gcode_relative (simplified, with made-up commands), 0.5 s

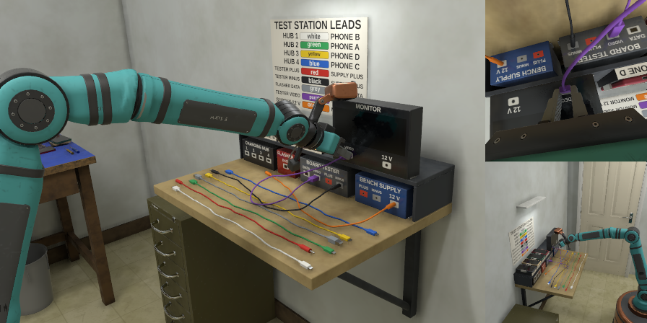R 984 -143 139, 83 -5 -55, 7 100 0, 19. Camera 67 -878 535, 59 74 -33, 77 -64 -7

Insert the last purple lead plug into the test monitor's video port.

G91 G1 X-0.9 Y-0.4 Z1.8 A0.0 B0.2 C-0.1 S33.9
